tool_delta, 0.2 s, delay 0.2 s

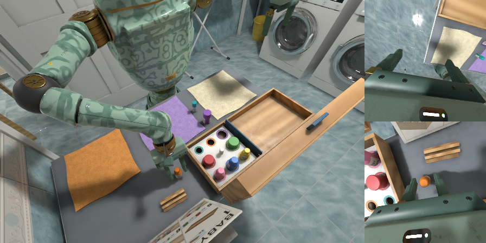R -66 579 201, 20 91 -36, -87 0 -48, 43. L 344 350 696, 0 100 0, -83 0 -56, 110. Base. Camera 1422, -7 81 58, 100 8 0

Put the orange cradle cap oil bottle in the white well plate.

R500500500500500500457 L500500500 B500500500
